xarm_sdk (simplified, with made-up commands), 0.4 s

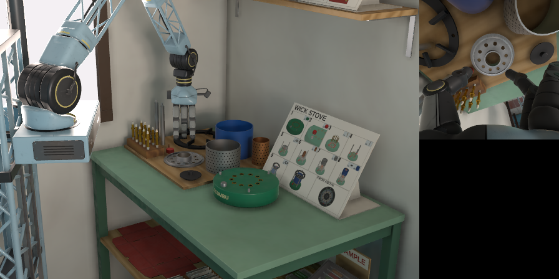R 463 523 939, 0 -2 -100, -4 -100 2, 73, tips 0 -49 176, 30 122 159, 0 47 178, -30 122 160. Base. Camera 386 -1726 1717, 7 94 -34, 100 -8 1
arm.set_servo_cartesian([463.1, 522.6, 938.9, 178.8, 0.0, -2.2])
arm.set_gripper_position(405)
arm.move_thumb(0.0, -49.0, 175.6)
arm.move_index(30.3, 122.1, 159.4)
arm.move_middle(0.0, 46.8, 177.8)
arm.move_ring(-30.3, 121.6, 159.8)
base.move(0.0, 0.0, 0.0)

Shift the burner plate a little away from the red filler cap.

arm.set_servo_cartesian([459.8, 505.1, 888.9, 178.8, 0.0, -8.2])
arm.set_gripper_position(407)
arm.move_thumb(0.0, -49.5, 175.6)
arm.move_index(30.3, 125.1, 156.4)
arm.move_middle(0.0, 47.2, 177.8)
arm.move_ring(-30.3, 126.0, 155.9)
